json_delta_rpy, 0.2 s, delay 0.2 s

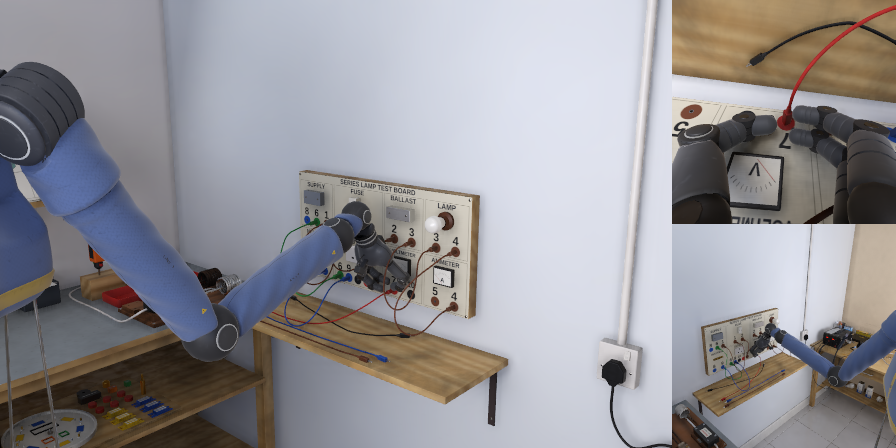R 945 -615 948, 46 -22 -86, 38 93 -4, 16, tips 0 -20 158, 15 19 160, -15 17 160. Base. Camera -832 -1059 1577, 92 31 -24, 32 -95 -1

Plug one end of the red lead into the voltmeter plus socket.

{"arm": {"position": {"x": -30.1, "y": 12.9, "z": 11.3}, "grip": 0.14, "index": {"index_x": 0.0, "index_y": -0.9, "index_z": 1.4}}, "base": {"forward": -0.3, "left": 0.1, "turn_left": 0.0}}
